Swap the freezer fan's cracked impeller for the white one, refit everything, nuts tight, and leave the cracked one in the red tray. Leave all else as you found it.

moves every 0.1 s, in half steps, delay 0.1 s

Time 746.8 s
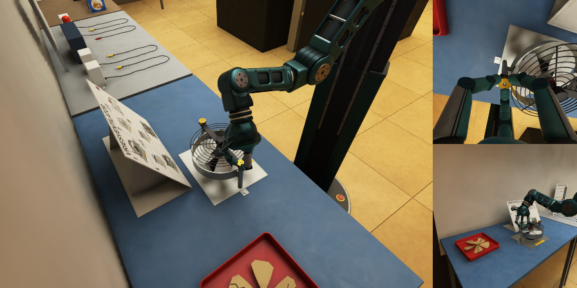C547 R511645372500600500471500596017t500483650i514508651m484509652e563595420

Rt500498499i501501499
Rt500499499i501501498m499500499
Rt500497500i502501499m498501500
R500500500t500497500m497502499
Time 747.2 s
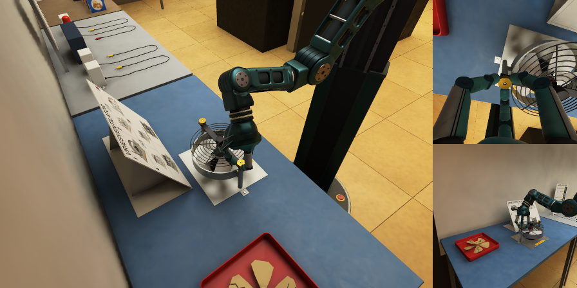C547 R511645372500600500472500596023t500480650i517510652m482510653e564595420

Rt500498500m498501500
Rt500501500
Rt500500501i502501501m498501501
Rt500498501i503502501m498501500
Rt500497502
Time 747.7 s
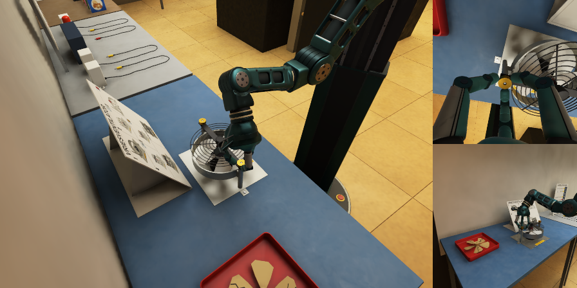C547 R511645372500600500472500596029t500478651i520511652m479512653e564595420

Rt500497501
Rt500498501
Rt500497500i502501500m498501500
R501488502500502500500t500492500i507504500m494504500
R503476501t500487500i512507500m489506500
R503464501500502500500t500484500i515509500m486508500
